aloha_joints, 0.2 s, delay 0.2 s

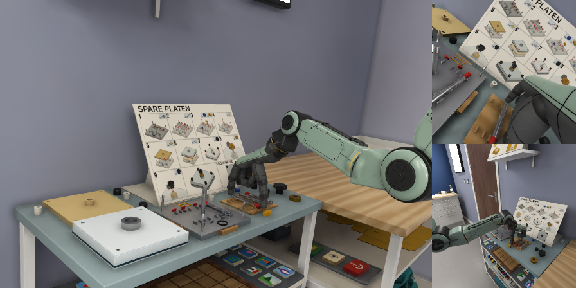R joints 13 18 84 12 -67 -20, 692 -76 30, 0 1 -100, 99 10 0, 71, tips 19 -5 149, 19 117 150, 8 52 89, -13 48 79. Torso joints 706. Base. Camera -4 691 377, 73 -66 -19, -65 -75 9
[0.219, 0.315, 1.464, 0.215, -1.168, -0.342, 0.61, 0.019, -0.005, 0.149, 0.019, 0.117, 0.150, 0.008, 0.052, 0.089, -0.013, 0.048, 0.079, 0.706, 0.000, 0.000, 0.000]

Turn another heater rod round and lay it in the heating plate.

[0.219, 0.310, 1.453, 0.216, -1.150, -0.346, 0.45, 0.019, 0.001, 0.149, 0.019, 0.108, 0.150, 0.008, 0.052, 0.090, -0.013, 0.048, 0.079, 0.706, 0.000, 0.000, 0.000]
